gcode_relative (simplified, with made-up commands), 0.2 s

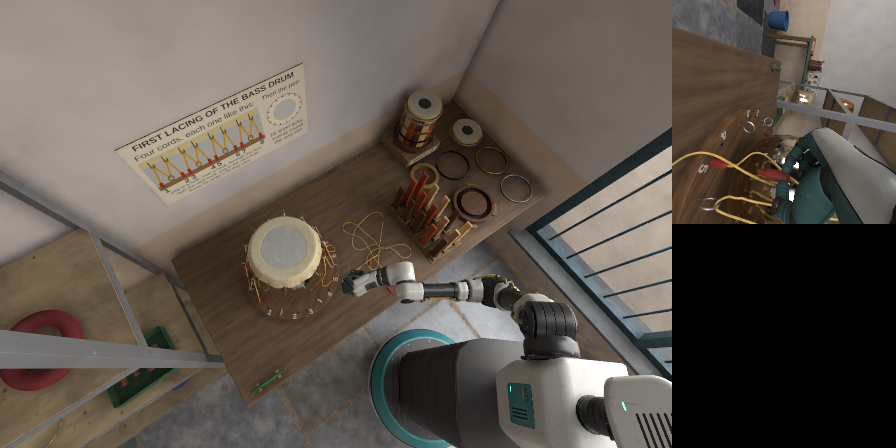R 486 -345 159, 73 -43 -53, 52 85 3, 3, tips 17 34 107, 19 57 108, 6 45 64, -10 43 56, -22 42 51. Base. Camera 529 -37 1405, 1 -38 -92, -99 -10 3

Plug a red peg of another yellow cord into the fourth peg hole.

G91 G1 X-1.9 Y-1.4 Z-34.4 A0.8 B-0.7 C0.5 S0.0
